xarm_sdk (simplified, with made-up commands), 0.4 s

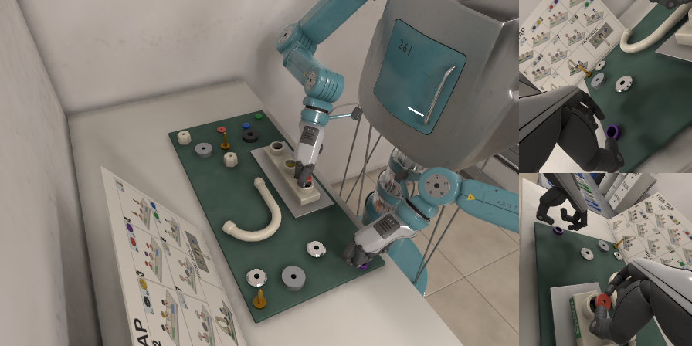R 380 10 873, -1 1 -100, 77 64 0, 11, tips 17 29 107, 18 64 108, 6 45 63. L 362 227 827, 0 0 -100, -100 2 0, 21, tips 17 -22 107, 17 -72 108, 6 -44 74. Base. Camera 754 497 1480, -33 -64 -70, -90 43 3
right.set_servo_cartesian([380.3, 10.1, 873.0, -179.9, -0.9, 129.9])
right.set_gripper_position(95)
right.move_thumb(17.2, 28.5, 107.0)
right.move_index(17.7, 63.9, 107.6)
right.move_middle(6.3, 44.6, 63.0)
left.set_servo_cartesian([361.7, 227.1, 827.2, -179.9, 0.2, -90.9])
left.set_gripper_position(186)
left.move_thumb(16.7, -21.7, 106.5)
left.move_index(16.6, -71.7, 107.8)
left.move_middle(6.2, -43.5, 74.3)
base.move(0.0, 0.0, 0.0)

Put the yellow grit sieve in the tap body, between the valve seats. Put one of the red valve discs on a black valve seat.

right.set_servo_cartesian([380.5, 9.8, 873.0, -179.9, -0.9, 129.9])
right.set_gripper_position(0)
right.move_thumb(17.6, 34.3, 104.4)
right.move_index(18.7, 58.0, 105.3)
right.move_middle(6.3, 44.7, 63.0)
left.set_servo_cartesian([362.0, 229.1, 826.3, -179.8, 0.0, -90.3])
left.set_gripper_position(187)
left.move_index(16.7, -72.1, 107.9)
left.move_middle(6.3, -43.5, 73.8)
base.move(0.1, 0.0, 0.0)
